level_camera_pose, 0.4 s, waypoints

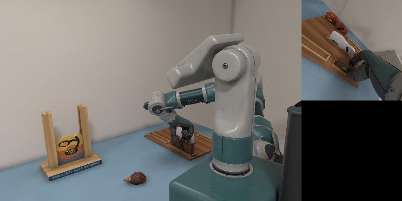R 114 476 1036, 10 99 -6, 80 -5 60, 17, tips 15 30 125, 24 62 126, 6 63 125, -10 40 66, -22 39 60. Base. Camera 516, -1 27 96, 100 3 0
R528619509510599494580495560017t500500500i500500500m500500500r500500500l500500500 B500500500

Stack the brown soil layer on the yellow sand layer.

R528620509510599494580495559000t500503500i500497500m500492500
